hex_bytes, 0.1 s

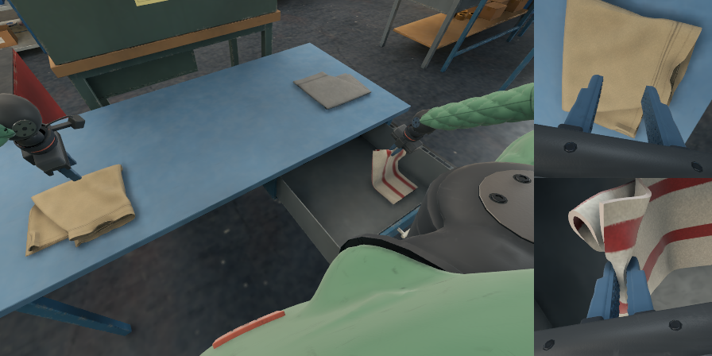R 554 794 756, -12 97 20, 52 24 -82, 9. L -521 514 424, -12 98 18, 52 22 -83, 41. Base. Head -33 52. Camera 1513, 0 79 61, 100 0 0

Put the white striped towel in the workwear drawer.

7FE7D38648157F7801F54800800800800800800A0B800800800800800
